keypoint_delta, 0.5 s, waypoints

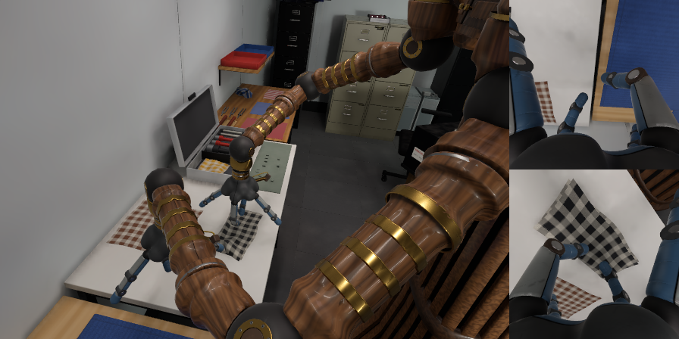R -14 750 870, 0 100 0, -28 0 -96, 36, tips 0 -28 179, 146 0 158, 0 28 179, -146 0 158. L -173 674 541, -1 100 -1, 62 0 -79, 44, tips 0 32 179, 143 0 160, 0 -32 179, -146 0 157. Base. Camera 1640, 3 53 85, 100 -6 0

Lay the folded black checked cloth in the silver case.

R501551492501500506496501498t500500500i500500500m500500500r500500500 L500500500497500503503500496t500500500i503500497m500500500r500500500 B500500500
